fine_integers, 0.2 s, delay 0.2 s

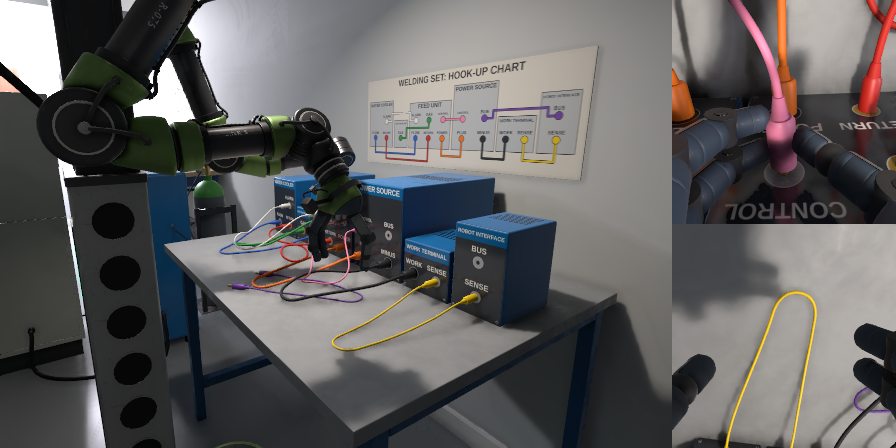R 231 -289 1001, 6 2 -100, -30 95 0, 85, tips 0 -51 145, 12 50 146, -12 50 147. L 547 193 945, 9 -1 -100, 13 99 0, 11, tips 0 13 144, 12 -17 146, -12 -14 147. Base. Camera -178 -875 1230, 55 81 -22, 83 -56 0
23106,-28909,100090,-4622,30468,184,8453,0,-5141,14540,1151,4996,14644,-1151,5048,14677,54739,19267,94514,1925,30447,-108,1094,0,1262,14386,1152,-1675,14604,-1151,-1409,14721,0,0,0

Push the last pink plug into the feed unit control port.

23042,-28914,100103,-4622,30465,177,8504,0,-5167,14538,1151,5032,14642,-1152,4991,14630,56221,19292,94817,1930,30399,-104,30,0,-995,13232,1152,374,13752,-1151,842,13669,-17,-1,0
